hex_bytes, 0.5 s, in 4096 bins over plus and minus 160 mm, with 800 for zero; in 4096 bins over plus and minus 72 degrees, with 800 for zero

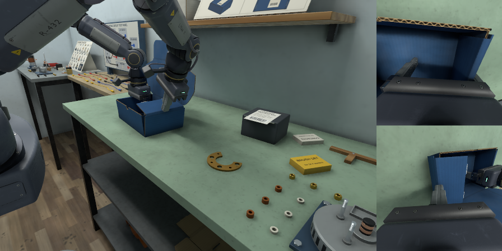R -74 219 693, -27 89 37, -53 -46 71, 0. L -197 300 859, 0 100 0, -60 0 80, 109. Base. Camera 315, 0 38 93, 100 0 0

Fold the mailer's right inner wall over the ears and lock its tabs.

7F466773174880B803A2E7FA801805800800800000800800800
